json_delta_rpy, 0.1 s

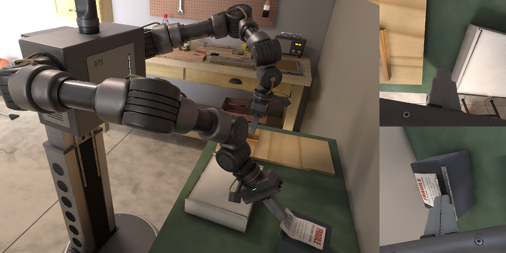R 729 -73 961, 75 -3 -66, -66 3 -75, 0. L 554 236 1010, -8 -15 -99, 8 -99 14, 0. Base. Camera 725 -652 1525, -38 78 -50, 89 45 4

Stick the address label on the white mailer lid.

{}
